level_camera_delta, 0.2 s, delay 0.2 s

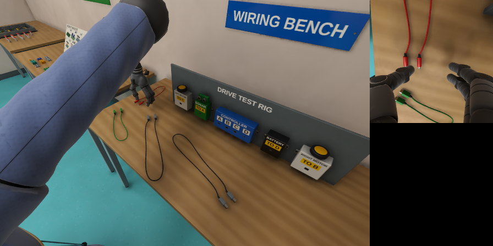R -259 595 864, 0 100 -1, 84 0 -55, 80, tips 0 -52 177, 15 50 178, -15 50 178. Base. Camera 648, -1 67 74, 100 1 0

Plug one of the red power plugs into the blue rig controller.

R500505508500499500501t500500500i500500500m500500500
